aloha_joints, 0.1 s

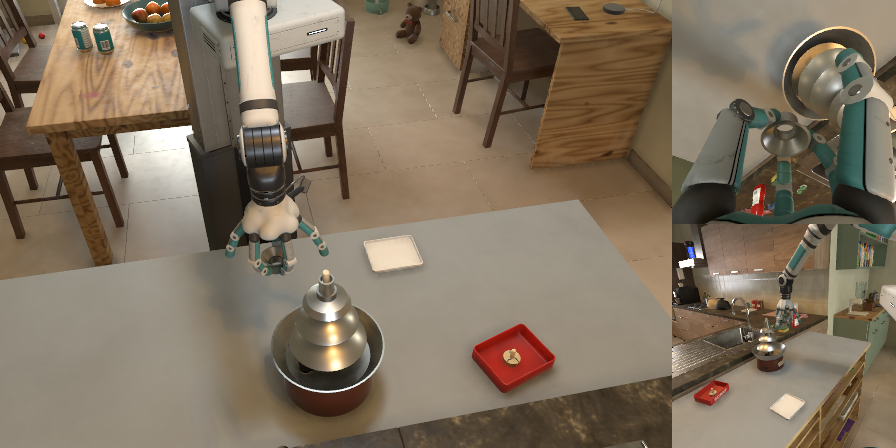R joints 22 51 85 1 40 9, 643 -233 285, 6 -2 -100, 85 -52 6, 28, tips 0 -20 144, 89 -29 145, 14 18 146, -13 18 146, -90 -29 145. Torso joints 984. Base. Camera 1384 -542 1096, -64 38 -67, 51 86 0
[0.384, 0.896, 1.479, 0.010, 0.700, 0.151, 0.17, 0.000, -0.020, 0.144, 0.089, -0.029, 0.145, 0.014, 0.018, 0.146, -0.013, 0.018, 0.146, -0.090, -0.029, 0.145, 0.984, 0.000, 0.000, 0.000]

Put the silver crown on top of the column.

[0.338, 0.880, 1.402, 0.012, 0.759, 0.091, 0.08, 0.000, 0.012, 0.119, 0.089, -0.029, 0.145, -0.009, -0.009, 0.121, 0.011, -0.009, 0.121, -0.090, -0.029, 0.145, 0.984, 0.000, 0.000, 0.000]
